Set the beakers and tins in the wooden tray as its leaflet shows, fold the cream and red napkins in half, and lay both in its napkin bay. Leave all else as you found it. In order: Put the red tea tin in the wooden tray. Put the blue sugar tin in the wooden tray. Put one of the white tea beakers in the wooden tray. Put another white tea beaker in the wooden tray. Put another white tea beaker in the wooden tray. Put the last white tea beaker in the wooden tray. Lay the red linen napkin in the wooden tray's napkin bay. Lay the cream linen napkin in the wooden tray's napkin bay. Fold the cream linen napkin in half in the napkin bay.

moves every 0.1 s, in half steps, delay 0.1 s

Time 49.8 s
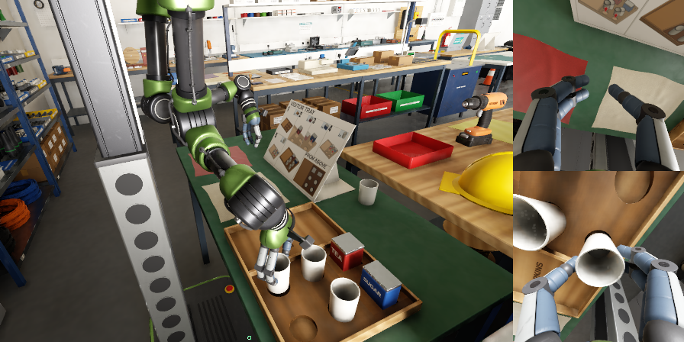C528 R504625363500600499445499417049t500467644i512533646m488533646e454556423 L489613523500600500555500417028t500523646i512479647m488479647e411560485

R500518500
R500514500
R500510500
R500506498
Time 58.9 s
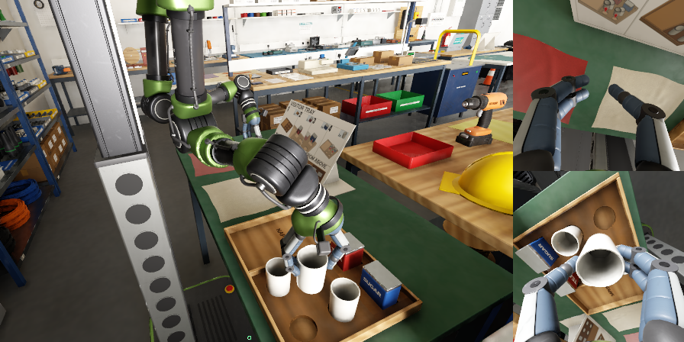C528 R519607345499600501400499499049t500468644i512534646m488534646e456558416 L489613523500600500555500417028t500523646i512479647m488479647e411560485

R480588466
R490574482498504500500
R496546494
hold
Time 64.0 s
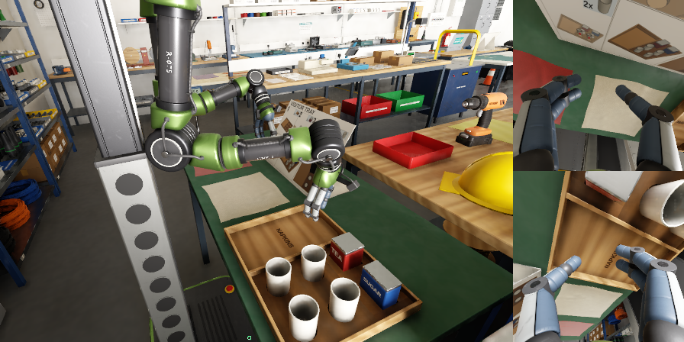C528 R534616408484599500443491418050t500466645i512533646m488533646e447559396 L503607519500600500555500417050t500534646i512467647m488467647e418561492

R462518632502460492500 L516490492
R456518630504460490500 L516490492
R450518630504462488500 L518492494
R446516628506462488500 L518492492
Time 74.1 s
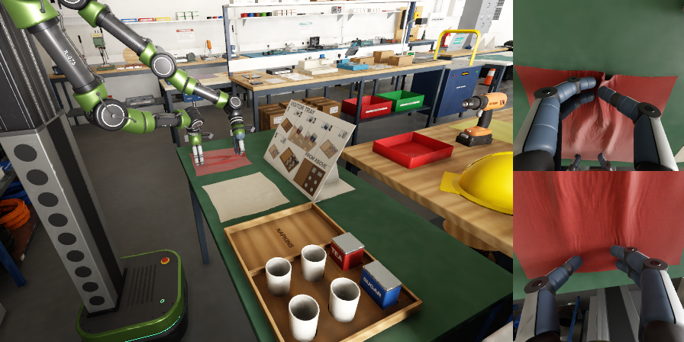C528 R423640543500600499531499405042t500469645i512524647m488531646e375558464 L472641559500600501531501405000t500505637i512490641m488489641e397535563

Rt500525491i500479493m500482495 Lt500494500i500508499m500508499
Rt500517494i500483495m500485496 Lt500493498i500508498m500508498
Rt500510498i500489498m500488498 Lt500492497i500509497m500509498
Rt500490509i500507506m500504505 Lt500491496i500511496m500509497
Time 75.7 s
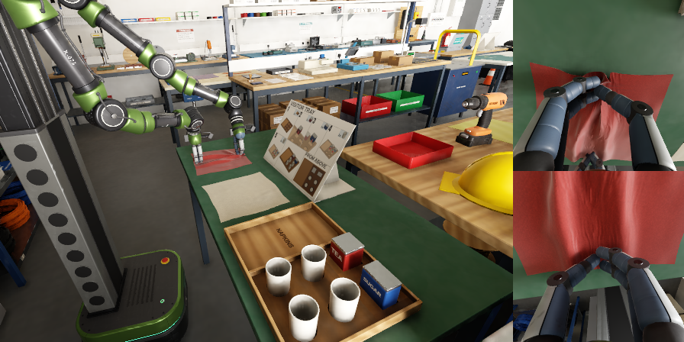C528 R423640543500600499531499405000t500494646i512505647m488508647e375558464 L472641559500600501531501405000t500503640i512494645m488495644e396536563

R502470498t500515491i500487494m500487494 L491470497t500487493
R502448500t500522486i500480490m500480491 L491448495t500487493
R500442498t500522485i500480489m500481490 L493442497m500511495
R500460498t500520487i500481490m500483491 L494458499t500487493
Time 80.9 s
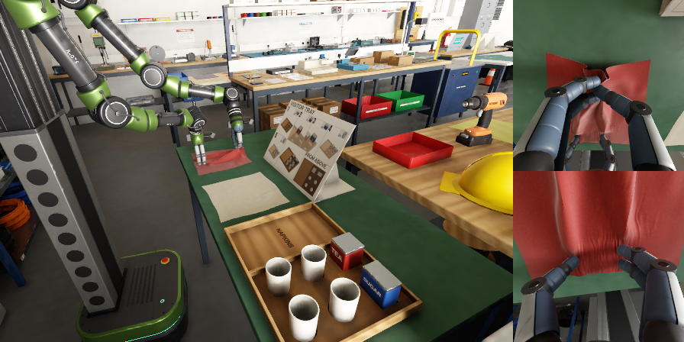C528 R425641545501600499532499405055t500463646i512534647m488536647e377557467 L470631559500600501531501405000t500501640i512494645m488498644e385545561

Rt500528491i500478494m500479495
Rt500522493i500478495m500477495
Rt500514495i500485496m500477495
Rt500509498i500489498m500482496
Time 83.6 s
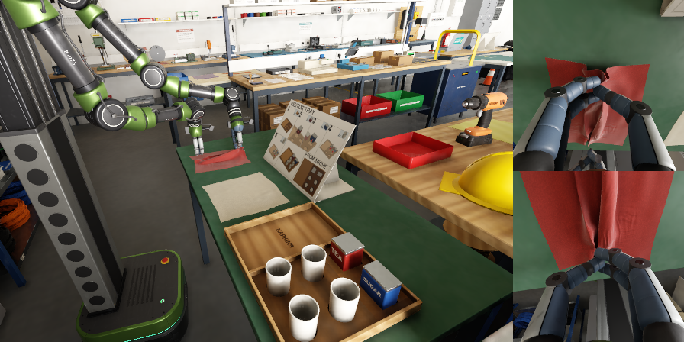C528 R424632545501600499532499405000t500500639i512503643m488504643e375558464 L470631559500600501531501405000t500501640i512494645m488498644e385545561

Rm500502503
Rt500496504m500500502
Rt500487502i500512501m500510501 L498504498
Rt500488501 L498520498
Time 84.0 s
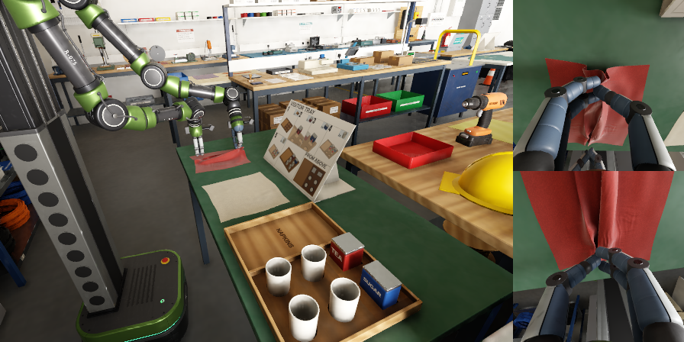C528 R425632545501600499532498405000t500495645i512505647m488506646e375558464 L471632559500600501531501405000t500501640i512494645m488498644e385545561

L498530498t500489494i500514493m500510495
Ri500504500 L498528498t500500499i500504497m500500499
L500516498t500514504i500491501m500487502
L498506498t500520505i500485502m500483503
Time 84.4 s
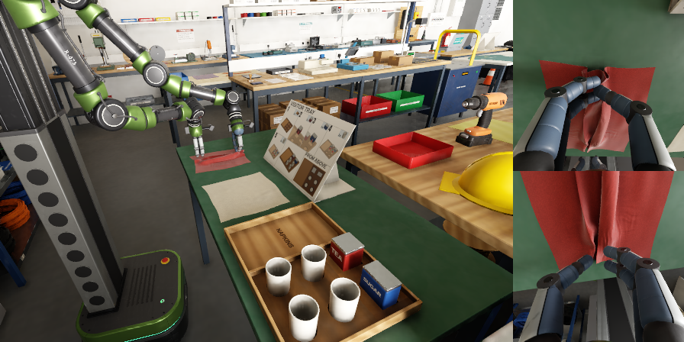C528 R425632545501600499532498405015t500483645i512516647m488515647e375558464 L471636559500600501531501405000t500503641i512494645m488496644e387543561

R506498497 L498494498t500519505i500485503m500484503
R517498493 L496474499t500511502i500491501
R530498487 L490460500t500500501i500501500m500501500
R541498481 L476456504t500490497i500508498m500508498
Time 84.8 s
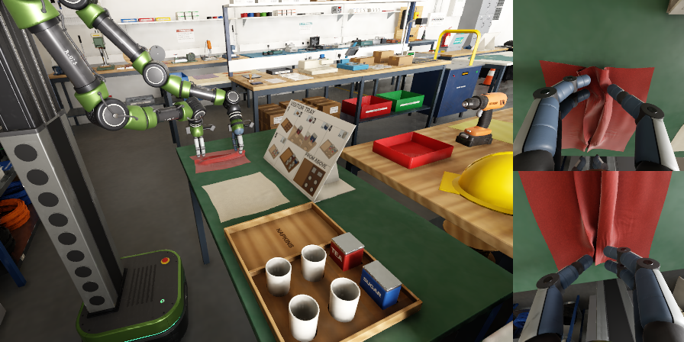C528 R426631545501600499532498405015t500483645i512516647m488516647e376558464 L471634559500600501531501405025t500522646i512480647m488480647e387544561

R555496477 L453464512t500497500i500503500m500503500
R570496472 L420482519t500495498i500504499m500504499
R582496468502500500500 L391496528t500489496i500508497m500508497
R587496465 L374504533t500501501i500499501m500499501
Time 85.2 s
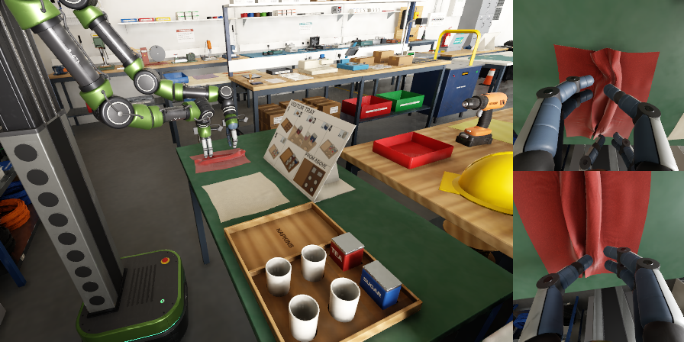C528 R437631541500600499532499405015t500483645i512516647m488516647e380557466 L462629561501600501531501405013t500515644i512485646m488486646e376551560

R583496466 L377506531500500502500i500497501
R570496472 L397506525m500495502
R549496480 L428504516
R526498487 L461502509
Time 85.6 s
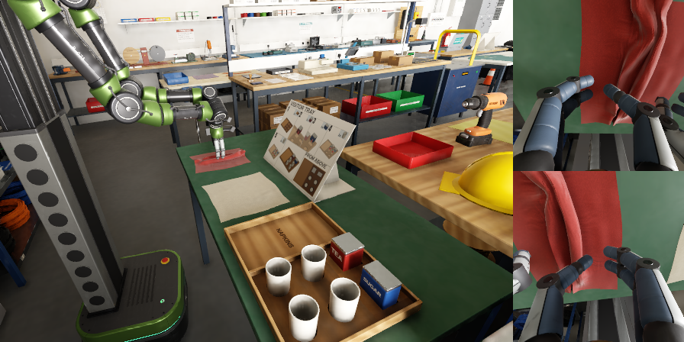C528 R450631536500600500532500405016t500483645i512516647m488516647e389553468 L442630566500600501531501405015t500516645i512485646m488485647e356558558

hold
hold
R498498500 L498498498
hold
hold
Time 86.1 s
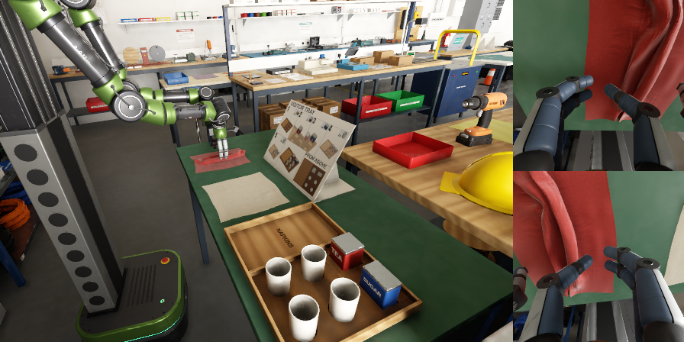C528 R453631535500600500532499405016t500483645i512516647m488516647e391552468 L439631567500600501531501405016t500517645i512484646m488484647e352559558

R497516496 L498518498
R497536494 L500538498
R496550490 L502552500
R499548492 L502550500
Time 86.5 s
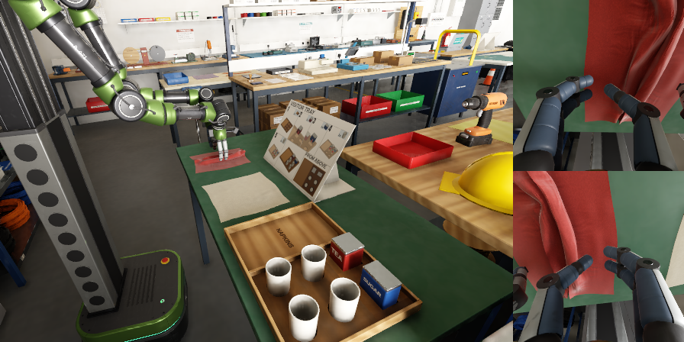C528 R453633534500600499532499405016t500483645i512516647m488516647e391552469 L439633567500600501531501405016t500517645i512484646m488484647e353559558

R499536494 L500536500
R497524494 L498522500
R496510490500500500500 L492510503
R497504480 L488506510
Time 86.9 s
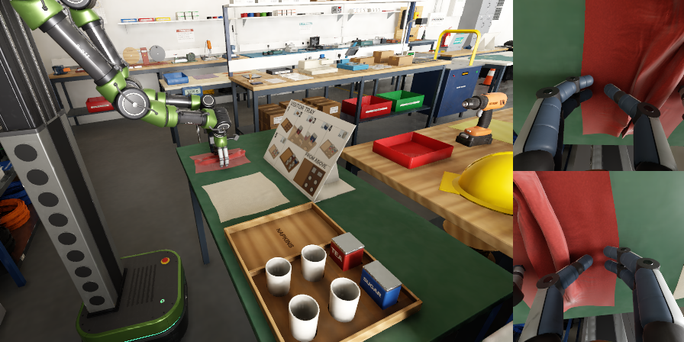C528 R453640534500600500532499405015t500483645i512516647m488516647e393551470 L440640567499600501531501405016t500517645i512484646m488484647e355559558

R496504474 L482506515
R497504470i500501500m500501500 L477506520
R497504468 L473506521
R496504466 L473506523t500496499
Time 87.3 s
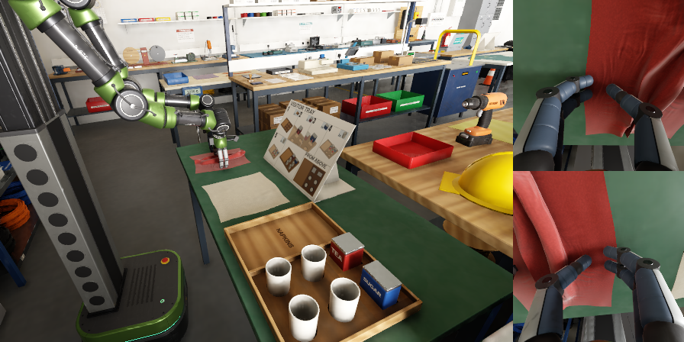C528 R453640530500600500532500405018t500481646i512515647m488515647e392552467 L438640570501600500531500405019t500521646i512484646m488484647e353559559

R496504466t500503500 L473506523t500495499
R495504468t500504499 L475506520t500494499
R496504476 L482506513t500494499
Rt500505499 Lt500493499
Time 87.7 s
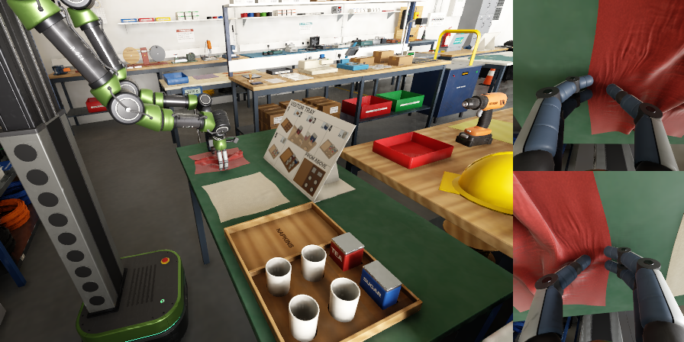C528 R453640526501600500532500405019t500480646i512516647m488516647e390553465 L435640573501600500531500405019t500520646i512484646m488484647e352559559

Rt500505499
L492506503
hold
Lt500494498
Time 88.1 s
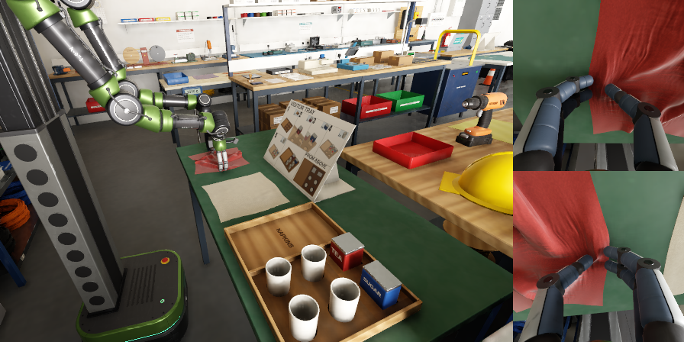C528 R453640525500600500532500405015t500484645i512516646m488515646e390554464 L434640573501600500531500405017t500518646i512484646m488484647e352559559

Rt500502500
hold
Lt500496499
Rt500501500m500501501
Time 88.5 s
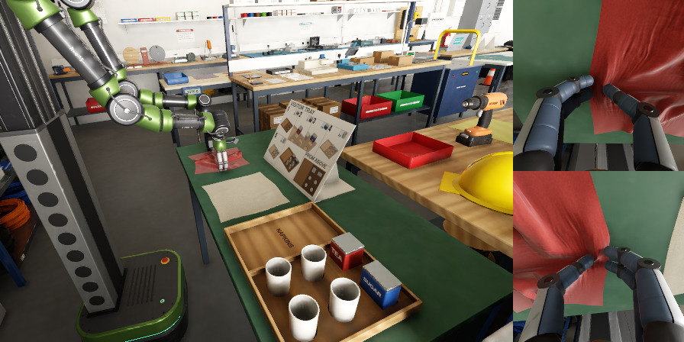C528 R453640525500600500532500405014t500484645i512516646m488515646e390554464 L434641574500600500531500405013t500515645i512485646m488485646e351560559

Lt500498500i500499501m500498501
Lt500499500
Rm500502501 Lm500497501
R495492497t500493500i500507500m500510500 L496494501t500508501i500491501m500490501
R495470495t500491500m500511500 L496470501t500509501i500489501m500488501
R491450497 L502450500t500510501i500489501m500489501
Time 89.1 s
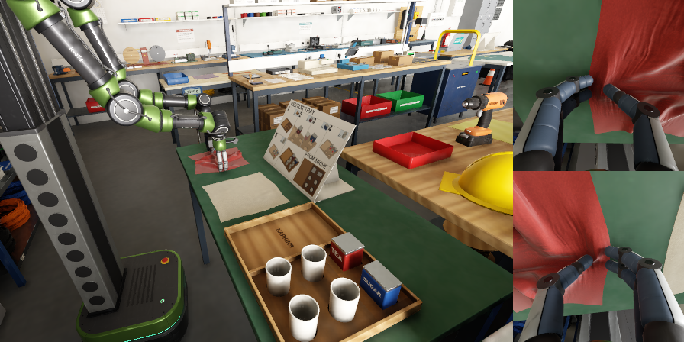C528 R452640524500600500532500405021t500481646i512519647m488519647e390554464 L434640574500600501531501405020t500518645i512481647m488481647e351560559

R482440499t500488500i500511500m500510500 L516438499t500513500i500488500m500488500
R460446501t500484500i500516500m500514500 L540446499t500518499i500484499m500484499
R434462503 L575462502t500516499i500486499
R413476513 L603476497t500510500
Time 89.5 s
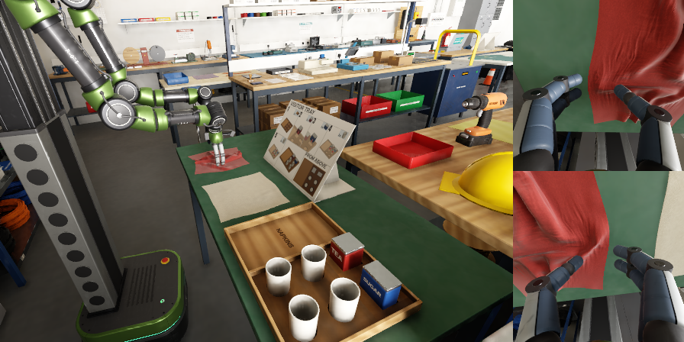C528 R447630525501600499532499405054t500464646i512534647m488535647e382557460 L440630574500600501531501405058t500538645i512463647m488463647e355559560

R400488531m500503500 L616486480
R397492554 L615490458
R401496577 L604494432t500501500
R415498585 L586496423
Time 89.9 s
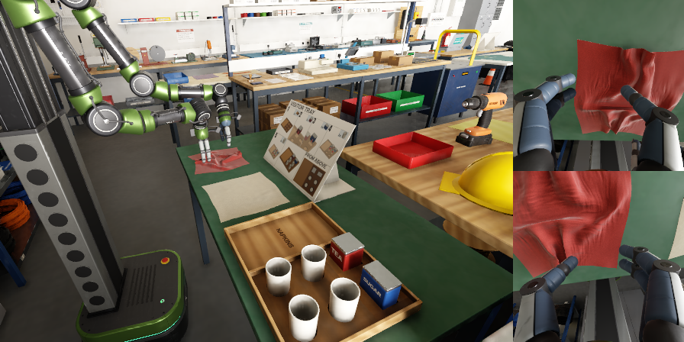C528 R432628531501600499532499405060t500461646i512537646m488538647e374559457 L457629570499600501531501405065t500542646i512459646m488459646e369554563

R434500576 L565498426
R455500556 L542498446
R475500531 L521498470
R490498512
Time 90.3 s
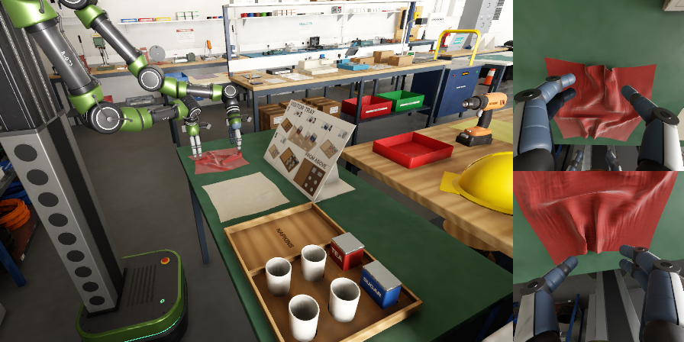C528 R421629543501600499532499405060t500461646i512537646m488538647e372559461 L469629559499600501531501405066t500542645i512459646m488459646e381548560

L499498496
hold
hold
R498514500500498500500t500493500i500508500m500507500 L496514501t500504500i500496500m500496500
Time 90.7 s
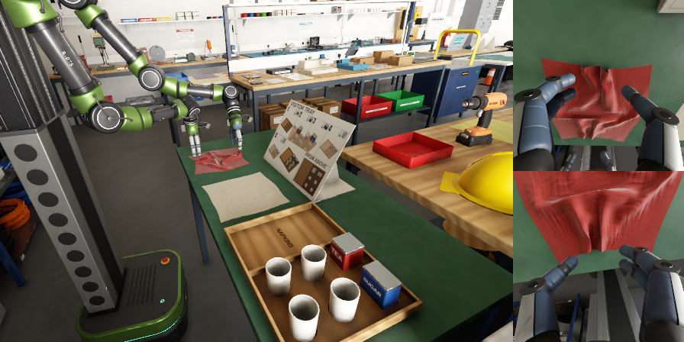C528 R421628544500600499532499405060t500461646i512537646m488538647e372559461 L469629558500600501531501405066t500542645i512459646m488459646e382547560

R498532502 L496530501500498500500
R499548504500496500500i500506500 L494546503500496500500
R499554504500496500500 L494550503500496498500
R498548502500496500500 L494546503500496498500
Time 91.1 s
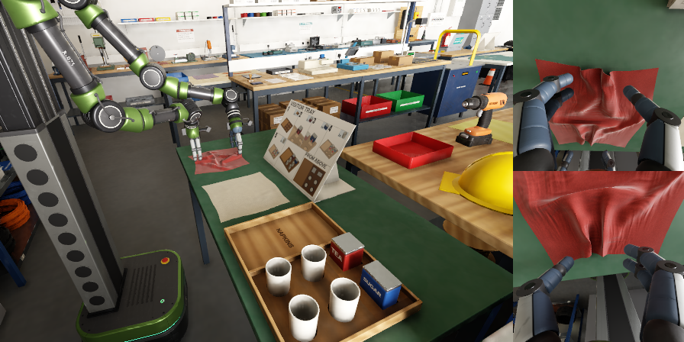C528 R421634545500600499533499406073t500454646i512544647m488544647e373559463 L469634559499600501533501405073t500546646i512456646m488456646e384546560

R498536500 L496536501
R498524500502498500500 L496524499
R498516498 L496514499
R498508498
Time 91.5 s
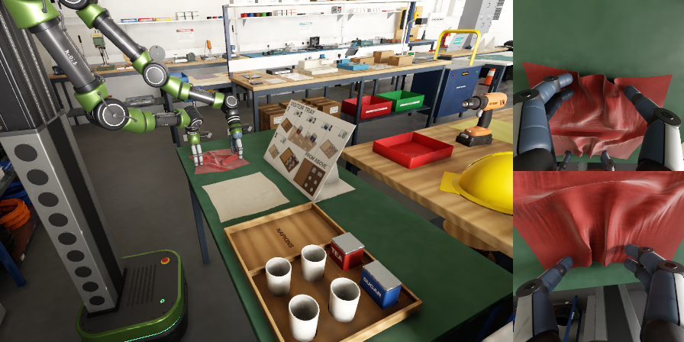C528 R421640545500600499535499406073t500454646i512545647m488544647e375558465 L468641559500600501534500406073t500546645i512455646m488456646e387544561

Rt500496500i500504500m500504500 Lt500504500i500496500m500496500
R497506496t500485500i500515500m500515500 Lt500514500i500486500m500486500
R495506497t500474499i500525499m500525499 L498506498t500525499i500476499m500474499
R495506493t500466496i500532497m500534497 Lt500535496i500463496m500464496
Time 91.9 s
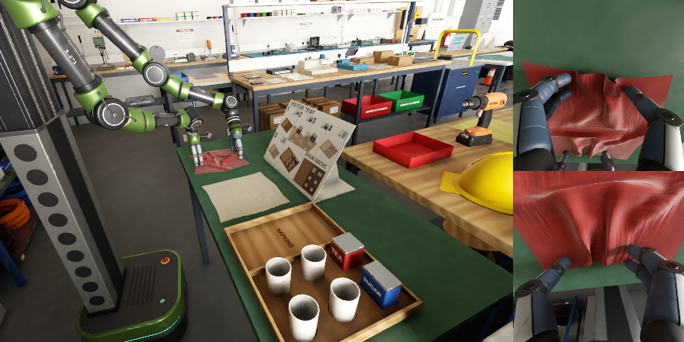C528 R421640546500600500535500406086t500446646i512550647m488548647e375558465 L468641559501600501534500406085t500552646i512451647m488450647e388543561

R494506491t500482499i500523498m500532496 L496506501t500520498i500466494m500466494
R494506491t500495500i500509499m500529492 L496504501t500511499i500486498m500473493
R493500495i500499501 L498500498i500504502m500495499
R491500493t500503502i500496502m500497502 Lt500502500i500510504m500509504
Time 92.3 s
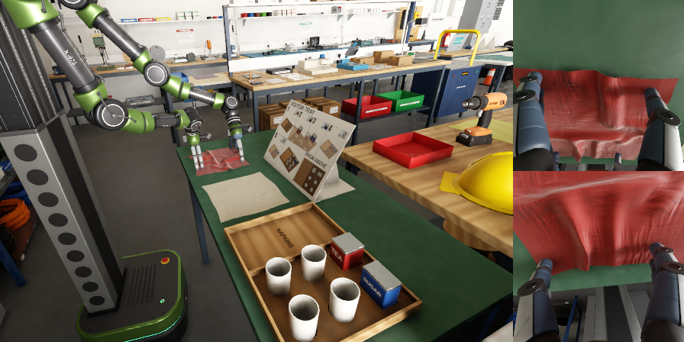C528 R420641545500600500535500406126t500422644i512577645m488587641e374558464 L469641559500600500534500406126t500579644i512418644m488412640e388543562

R491500493t500504501m500489505 Lt500499500m500510505
R493502493t500504501i500497501m500488505 Li500505502m500504501
R493502493t500504501i500497501 L499500496t500498501i500504502m500502500
R493502493i500497501m500497501 Lt500497501i500504502m500502499
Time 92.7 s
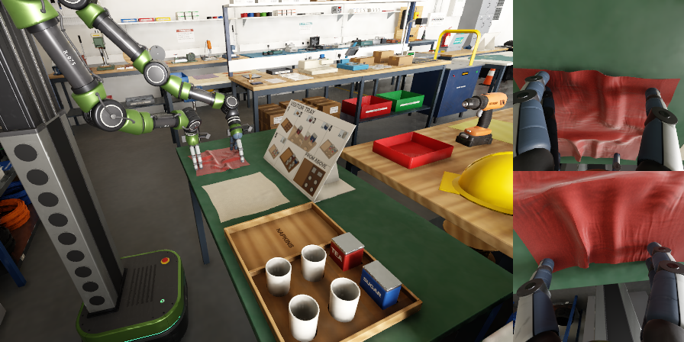C528 R419641544500600500535500406126t500424645i512575646m488577646e374558464 L469641559500600501534501406126t500579644i512424646m488422646e388543562

R493502493i500497501m500497501 Lt500496501m500502497
R493502493 Lt500496501i500504501
R493502493m500497501 L498502500t500495501m500504497
R491502493t500503502i500498501 Li500505502m500501501
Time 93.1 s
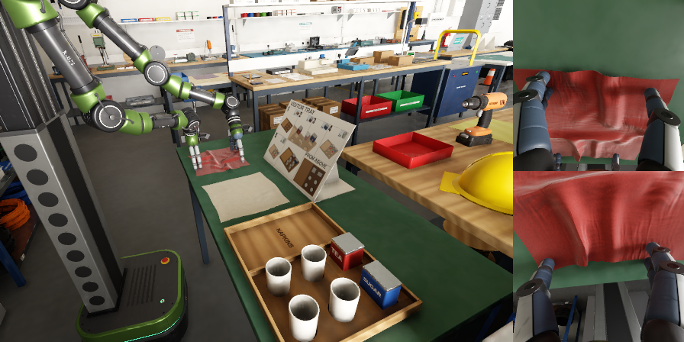C528 R418641544500600500535500406126t500425645i512574646m488575646e373559463 L469641559500600501534501406126t500578644i512424646m488425644e389542562

R491502493 L498500500t500495502i500505502
R491502493498500500500 Lm500500503
R491504493t500502501m500501500 Li500505502
R491504493 Lt500495502m500501501
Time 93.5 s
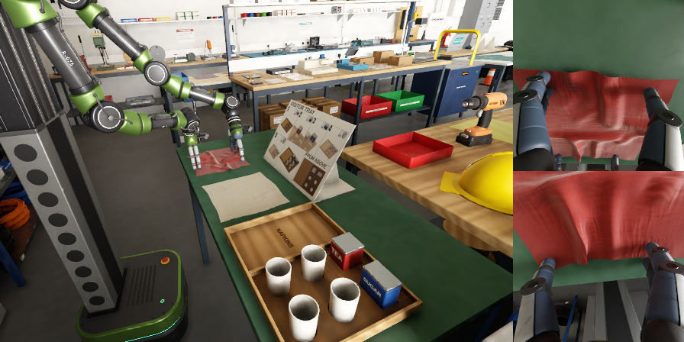C528 R418641543500600500535500406126t500425646i512573647m488573647e372559462 L469641559500600501534500406126t500576644i512425646m488425646e389542562

L500502500i500506502
R493504493 Lt500495503
hold
Rt500501500i500499500
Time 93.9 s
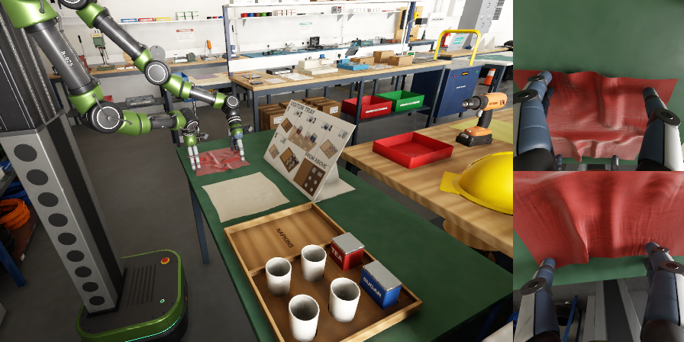C528 R417641543501600500535500406126t500425646i512573647m488574647e372559462 L469641559500600500534500406126t500575645i512427647m488425646e390542562

Ri500500501
Ri500500501 Lm500501501
R497502496i500501500 L496502501i500503501
R497498496 L496498501t500496501
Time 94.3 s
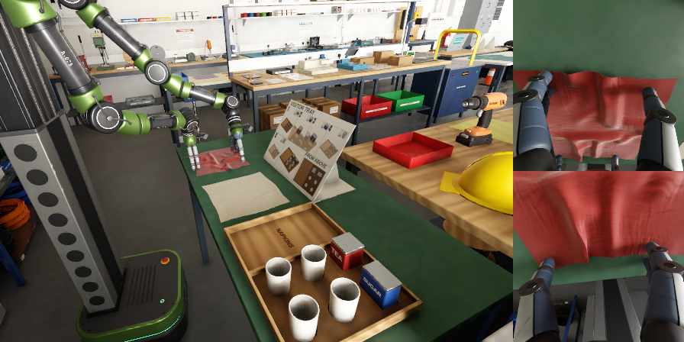C528 R417641543501600500535499406126t500425645i512573648m488574647e372559462 L469641559500600500534500406126t500575646i512427647m488426647e390542562

R497492496t500505500i500496499m500496500 L496492499t500494500i500506500m500505500
R497488496t500512500i500489499m500488500 L496488499t500488500i500512500m500512500
R498484498t500512500 L498484498
R500488500t500511499i500490499m500489499 L496486499500498500500t500490499i500510499m500510499
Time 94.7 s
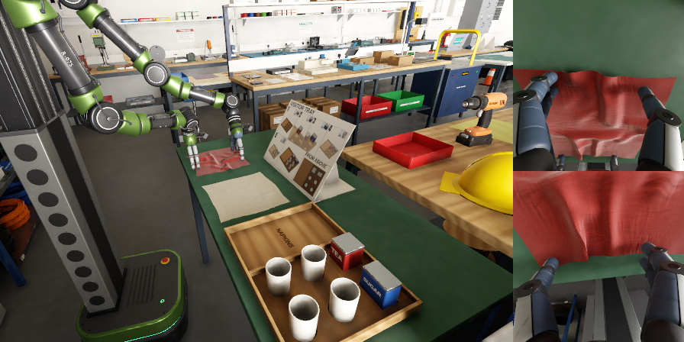C528 R417640543500600499535499406115t500433646i512565647m488566647e371559461 L469640559500600501534500406113t500566646i512436647m488435647e388543562

R502492500500498500500t500511500i500489500m500489500 L491492497t500490499i500510499m500510499
R504498499t500504501i500496501m500497501 Lt500498500i500499500m500499500
R506500499500498500500t500516501i500487501m500488501 L494498499502498500500t500489501i500508501m500508501
R506500499500498500500t500501500i500500499m500500499 L494498499t500497500i500503500m500504500
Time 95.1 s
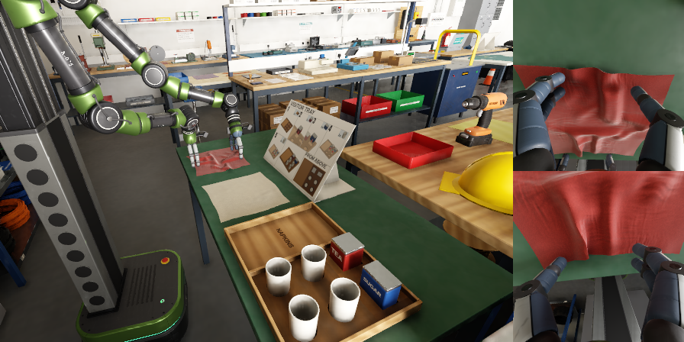C528 R417639543500600499536499407095t500444646i512556647m488557647e372559461 L469639559500600500535500406098t500558646i512443647m488441647e386544561

R508498499t500509500i500493500m500493500 L491498497500498500500m500503499
R506498499t500496499i500501499m500501499 L491498497500498500500t500501499m500499499
R506498499500498500500 L491498497t500488499i500508500m500508500
R504500499t500496499 L491498497500498500500t500500499i500501500m500501500
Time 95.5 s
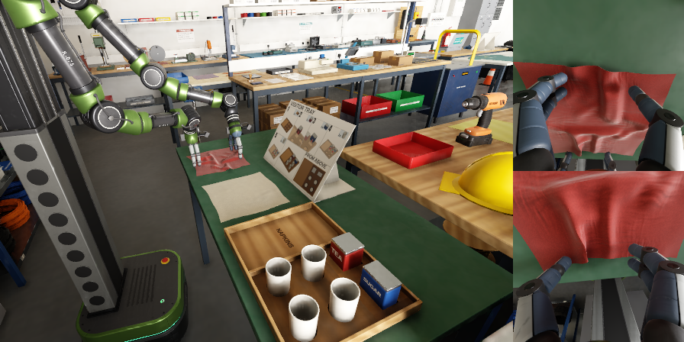C528 R419639543500600499536499407084t500450646i512550647m488551647e372559462 L468639559500600501536501407089t500553646i512448647m488446646e384546561

R504500499500498500500 L491498497500498500500t500502500i500499500m500501500
R504500499500498498500 L491498497
R506500499 L491500497500498500500
R504502499500498500500 L493502497
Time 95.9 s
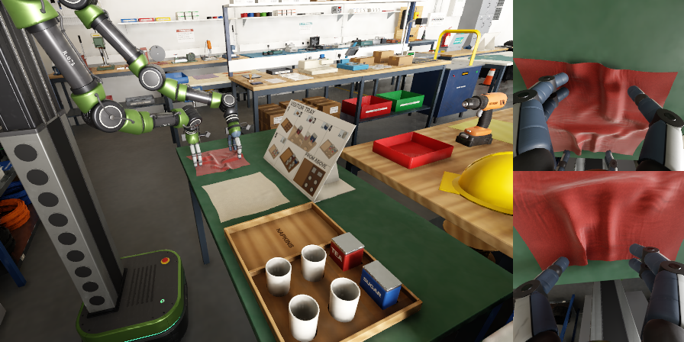C528 R420639543500600499538499407088t500447645i512552646m488552646e373559463 L467639559500600501537501407087t500553646i512449647m488448647e382547560

R502506498 L496506499i500499500
R500510498 L498510498
R500512498 L500512498
R498512498 L498512498
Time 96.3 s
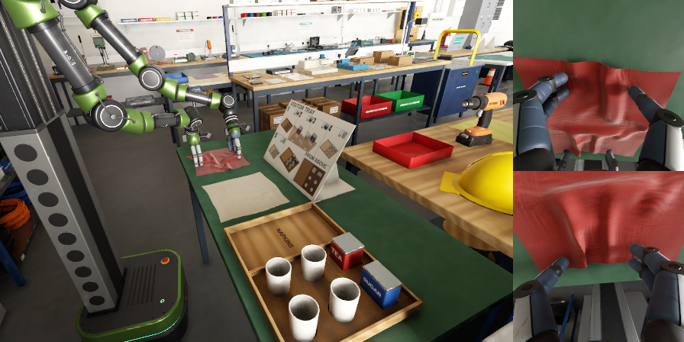C528 R420640543500600499538499408088t500447645i512552646m488552646e374558463 L466640559500600501537501407087t500553646i512448647m488448647e382547560

R498510500 L498510498
Rm500499500
Rt500496500i500504500m500503500 L498508500500500500500t500505500i500496500m500496500
R498508498t500485500i500514500m500512500 Lt500515500i500486500m500486500
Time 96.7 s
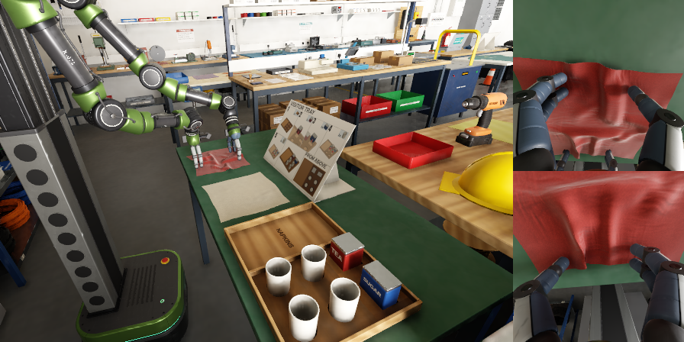C528 R420641543500600499538499408088t500448645i512552646m488553646e375558464 L466641559500600501537501407088t500552646i512447646m488448646e384546561

R497508496t500474498i500520500m500519500 Lt500527498i500475498m500477499
R495508495t500473497i500526498m500525498 Lt500524498i500476499m500473497
R495510493t500482496i500524496 Lt500520496i500483497m500484498
R495506493500500500500t500493498i500517495m500504500 L499506496t500512496i500496500m500496500
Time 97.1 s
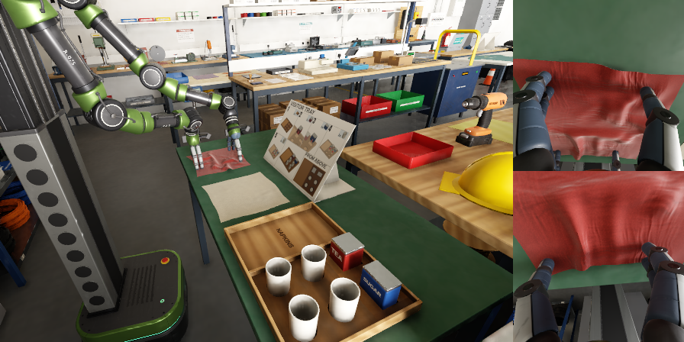C528 R420641543501600499538499408126t500422644i512574647m488576646e375558464 L466641560501600500537500407126t500575646i512424646m488423645e384546561

R495504493m500496502 Lt500508496i500501501m500505502
R493502495t500500501i500495502m500495502 Lt500504498i500503501
R491502497t500503502i500490504m500495502 L498504498t500501499i500504501m500507502
R491502497t500504503i500490504m500494502 Lt500498501i500506502m500507502
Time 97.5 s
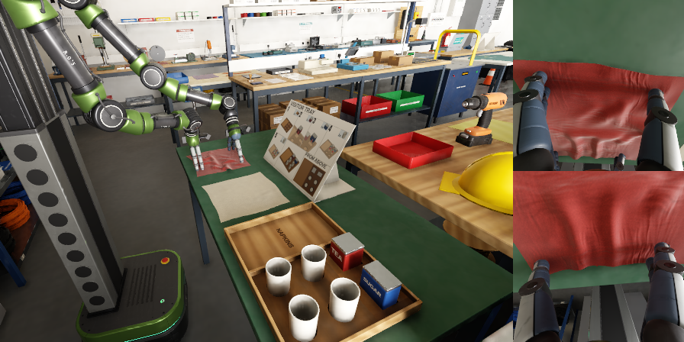C528 R420641542501600499538499408126t500418643i512579645m488577646e374558463 L467641559500600501538501407126t500583642i512421645m488422645e384546561

R491504495t500506503 Lt500496501i500506502m500507502
R491504495t500506503i500496501m500494502 L500502498t500494503i500507503m500508503
Rt500505502i500496501 Lt500493503
R491506495t500506502i500496501 Lt500492504i500507503m500507503
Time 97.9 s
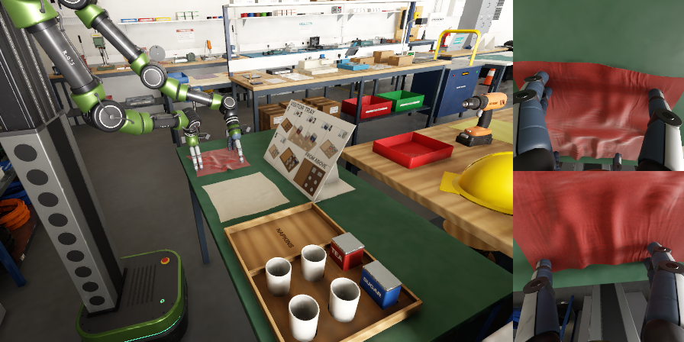C528 R419641543501600499538499408126t500420644i512576646m488575646e373559463 L467641559500600501538501407126t500582642i512423645m488424645e385545561

R491506493t500508502 Lt500491504i500507503m500507503
Rt500508502i500497501 L498504500t500491504i500507503
R491506493t500508502 L498504500t500491504i500507502
Lt500491504i500507502m500507503
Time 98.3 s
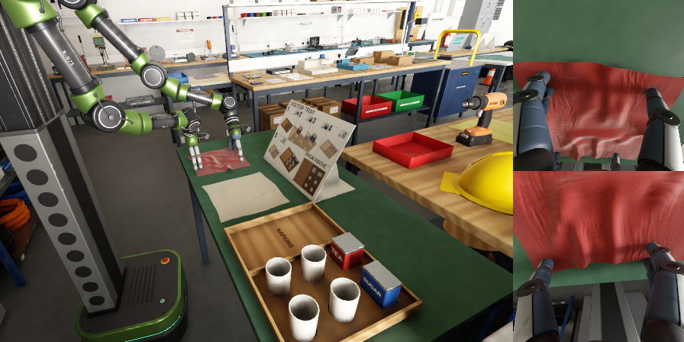C528 R418641542501600499538499408126t500424645i512574646m488574646e373559462 L467641559500600501538501407126t500579644i512425646m488426646e385545561

Rt500506502 Lt500490504i500507502
hold
Lt500490503m500506502
Rt500504503 Lt500491503
R495504495 L496504501
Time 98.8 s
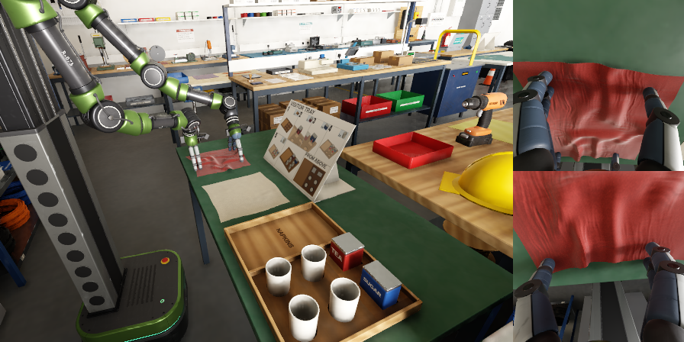C528 R418641542501600499538499408126t500426645i512574646m488574646e373559462 L467641559500600501538501407126t500575645i512427647m488426647e385545561

R495490495 L496490499t500492503
R497476492t500506500i500495500m500494500 L498476498t500495502i500506501m500507501
R501468492t500512500i500488500m500489500 L499468496t500501500i500511499m500511499
R505468493t500509498m500490499 L501466492
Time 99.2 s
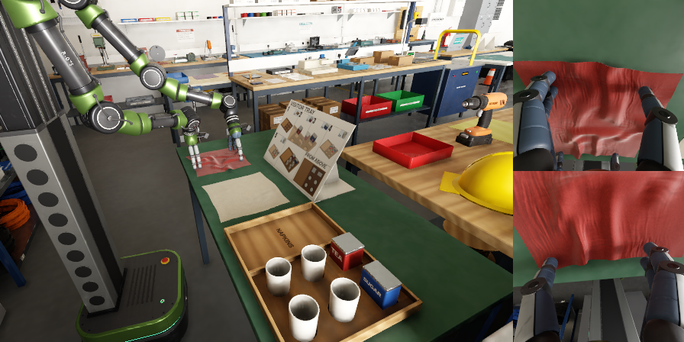C528 R418639542500600499538499408121t500431647i512569647m488568648e372559461 L467639559500600501538501407120t500570647i512433648m488433648e384546561

R509476490t500509499i500490499m500490499 L500474488i500508499m500508499
R510482488t500509499i500490499m500490499 L502482486t500502499i500510499m500510499
R512486488t500511500i500489500m500489500 L506486487i500511500m500511500
R514488487t500511500i500488500m500488500 L506486487i500512500m500511500
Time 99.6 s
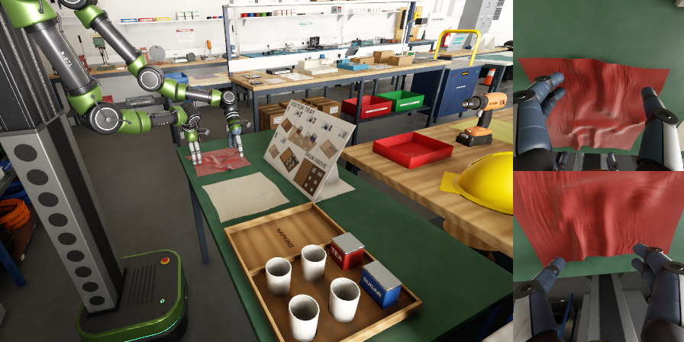C528 R420635540501600499538499408095t500443646i512555646m488555647e372559460 L468635557500600501537501407112t500574646i512445647m488445647e381548560

R514488487t500512500i500488500m500488500 L506486489i500512500m500512500
R512488488t500511500i500488500m500488500 L504486487i500512500m500512500
R512488488t500512500i500488500m500488500 L504488487i500512500m500512500
R510488488t500503500i500499500m500499500 L502488488t500494502i500503500m500502500
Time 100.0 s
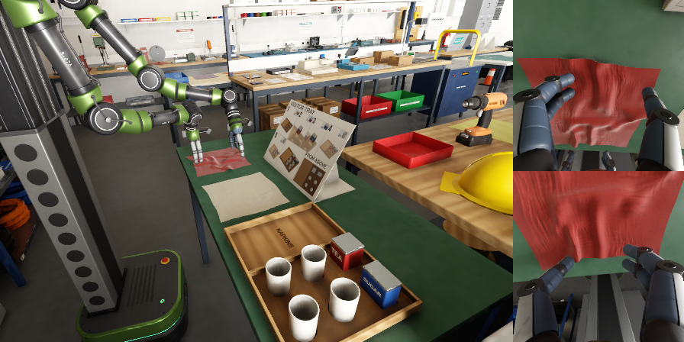C528 R422633538500600499538499408067t500457646i512541647m488541647e372559460 L469633555500600501538501407098t500574646i512459647m488459647e382547559

R507492493t500511498i500492499m500492499 Lt500481504i500509499m500509499
Rt500503500i500497500m500497500 L501494494t500494500i500504500m500505500
Ri500499500m500499500 Lt500493498
Rt500510498i500492499m500492499 Lt500496497
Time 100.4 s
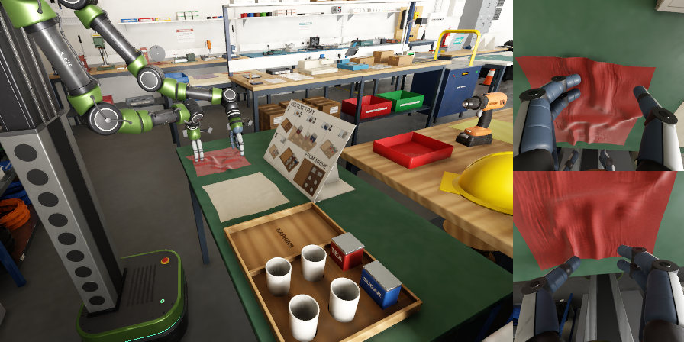C528 R424632537500600499538499408053t500464645i512535646m488534646e372559459 L470632554500600501538501407079t500563647i512467646m488467647e382547558

Rt500502500i500498500m500499500 Lt500492498
Rt500507499i500494500m500494500 Lt500490499
Rt500496501i500502501m500502501 Lt500488500
Lt500488500
